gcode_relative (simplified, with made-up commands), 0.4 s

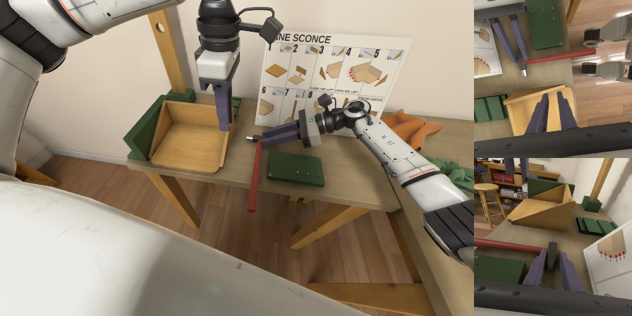R 550 68 18, -14 85 -50, 99 16 0, 31. L 431 162 153, 0 0 -100, -99 -17 0, 20. Base. Head 20 52. Camera 141 26 415, 58 21 -79, 34 -94 0

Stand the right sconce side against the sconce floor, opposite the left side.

T1 G91 G1 X-0.5 Y0.6 Z-0.3 A0.0 B0.0 C0.0 S0.0
